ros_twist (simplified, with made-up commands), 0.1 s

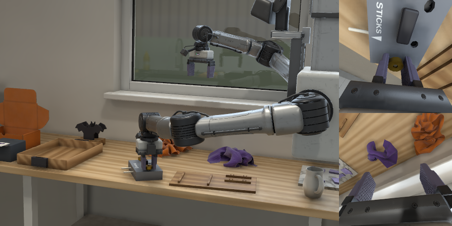R 528 -347 389, 1 0 -100, 93 -36 1, 94. L 628 -1 55, 0 0 -100, -83 -56 0, 29. Base. Camera -8 1671 577, 31 -93 -17, -95 -32 3

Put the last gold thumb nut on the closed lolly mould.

right_twist: {linear: {x: 0.000, y: 0.000, z: 0.000}, angular: {x: 0.00, y: 0.00, z: 0.00}}
right_gripper: {position: 0.094}
left_twist: {linear: {x: 0.000, y: 0.000, z: 0.000}, angular: {x: 0.00, y: 0.00, z: -2.11}}
left_gripper: {position: 0.000}
cmd_vel: {linear: {x: 0.000, y: 0.000}, angular: {z: 0.00}}
